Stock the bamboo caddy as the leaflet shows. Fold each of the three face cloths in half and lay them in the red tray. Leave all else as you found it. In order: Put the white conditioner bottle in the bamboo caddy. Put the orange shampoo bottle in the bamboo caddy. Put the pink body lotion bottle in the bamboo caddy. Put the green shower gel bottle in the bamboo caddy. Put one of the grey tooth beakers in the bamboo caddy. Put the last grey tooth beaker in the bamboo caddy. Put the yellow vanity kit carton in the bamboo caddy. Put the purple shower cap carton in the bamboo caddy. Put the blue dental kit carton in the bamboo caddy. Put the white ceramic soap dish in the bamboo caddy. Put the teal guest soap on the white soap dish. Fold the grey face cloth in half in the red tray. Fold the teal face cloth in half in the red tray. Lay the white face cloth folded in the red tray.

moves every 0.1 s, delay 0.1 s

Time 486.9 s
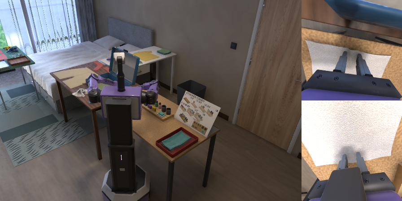C531 R436844784500600500576500565030e511759763 L402844823500600500576500565030e361745765

R501503500500500500490 L500503500499500500490
R501503500500500500490 L499503500499500500490
hold
R500503500499500500503 L500503500500500500503
R500503500499500500494 L500503500500500500493
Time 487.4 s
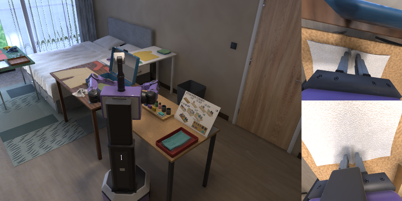C531 R436844784500600500576500565023e511759763 L402844823500600500576500565023e361745766

R500503500499500500490 L500503500500500500490
hold
R500503500500500500503
R500503500500500500494 L499503501500500500494
R501503500500500500491
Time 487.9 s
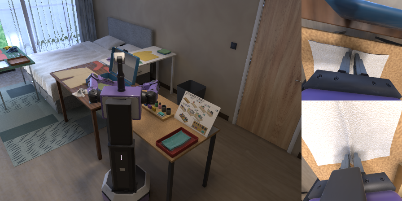C531 R436844784500600500576500565018e511759763 L402844823500600500576500565017e361745766

hold
R501503501500500500503
R501503500500500499495 L500503501499500500494
R500503500500500499494 L500503501500500500494
R500504500499500499494
